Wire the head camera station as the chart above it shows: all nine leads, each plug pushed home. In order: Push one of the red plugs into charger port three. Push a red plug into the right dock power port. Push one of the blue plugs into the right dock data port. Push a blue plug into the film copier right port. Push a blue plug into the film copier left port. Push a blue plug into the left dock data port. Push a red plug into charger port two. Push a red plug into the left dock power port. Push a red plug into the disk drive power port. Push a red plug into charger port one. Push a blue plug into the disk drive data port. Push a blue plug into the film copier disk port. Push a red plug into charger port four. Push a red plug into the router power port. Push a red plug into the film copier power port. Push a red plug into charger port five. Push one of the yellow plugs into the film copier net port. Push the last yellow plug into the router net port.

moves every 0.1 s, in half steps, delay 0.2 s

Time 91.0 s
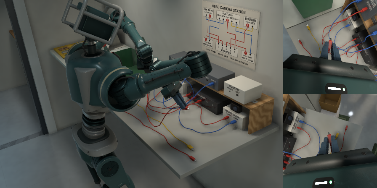C527 R535678561552582476457501410011e541609513 L499672642510582557599500483011e460601676

R552458535500466500500 L596466433499530498500e540496444
R554462536502466499500 L598484437499530498500
R557466537501468497500 L597510444499530498500
R561480539499468498500 L580554467501530497500
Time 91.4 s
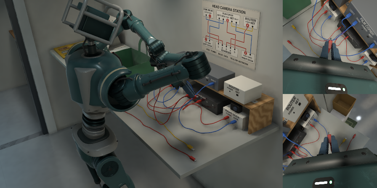C527 R546669569556582490481501402011e539606506 L520665627522582553592501461011e470600662

R563492543500466500500 L557596491501530497500
R561508544501470502500e503512496 L540618505502530499500e525572511
R558522539500468500500 L532618512500532500500
R555536538500466500500 L537618514500532500500
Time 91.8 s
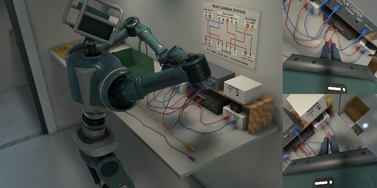C527 R558665576558582502503501400011e538608502 L535676620532582547583500444011e478608654

R553544534500466500500 L548614512499530498500
R551548534500466500500 L565606510499530498500
R547548531500468500500 L574596509500530500500
R537542525502474499500 L566572507500524500500
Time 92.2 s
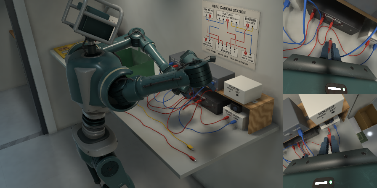C527 R572672585555582518531500405011e540613502 L546704622543582537565500424011e482623656

R528532521502480499500 L553552505499518498500
R518520513501486502500 L536534503499512498500
R509512509501492502500 L521522504502508499500
R504506503500496500500 L509510504
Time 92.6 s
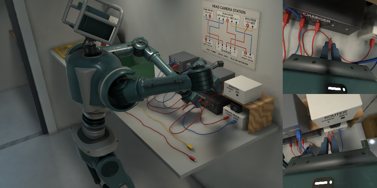C527 R580680591551581528548500412011e542618503 L560718622549582529552500414011e485636652

R501502502 L503506501
L501502502
hold
hold
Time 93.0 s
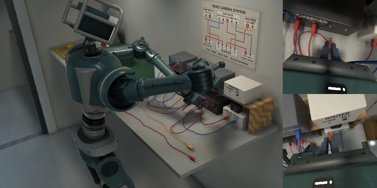C527 R581681591550581530550501414011e542619503 L562720622550582529549501413011e486638651

hold
R518500499 L507498517
R532498500 L517498531498500501500
R530498504 L520500528
R521500509e502494512 L518500515
